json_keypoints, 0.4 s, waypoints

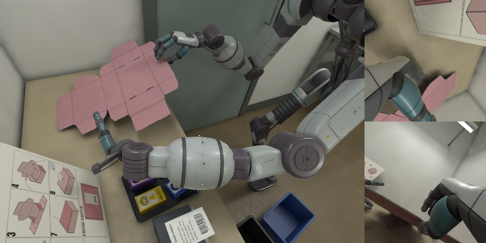R 717 -204 987, 76 7 -64, 64 6 76, 26, tips 22 35 153, 30 81 154, 6 81 154. L 998 51 895, 35 -93 13, -5 12 99, 119, tips 22 14 152, 30 -124 155, 6 -130 155. Base. Camera 892 565 1474, -24 -62 -75, -96 28 7
{"right": {"points": [625.6, -211.8, 1064.6, 702.2, -205.1, 969.6, 731.8, -202.3, 1005.0], "thumb": [21.5, 34.5, 153.4], "index": [29.8, 81.0, 154.5], "middle": [5.9, 81.4, 154.3]}, "left": {"points": [955.1, 162.3, 879.4, 994.5, 59.8, 964.1, 1001.0, 42.8, 826.3], "thumb": [21.5, 14.1, 151.8], "index": [30.0, -124.2, 155.2], "middle": [6.0, -130.0, 154.8]}, "base": [0.0, 0.0, 0.000]}

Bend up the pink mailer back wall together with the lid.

{"right": {"points": [627.5, -211.3, 1079.8, 704.1, -204.7, 984.8, 733.7, -201.8, 1020.2], "thumb": [21.6, 35.0, 153.2], "middle": [5.9, 81.6, 154.3]}, "left": {"points": [959.3, 120.4, 877.6, 998.5, 18.0, 962.6, 1005.1, 0.6, 824.8], "thumb": [21.6, 14.2, 151.9], "index": [30.3, -129.4, 153.3], "middle": [6.1, -131.3, 154.6]}, "base": [0.5, -0.5, 0.000]}
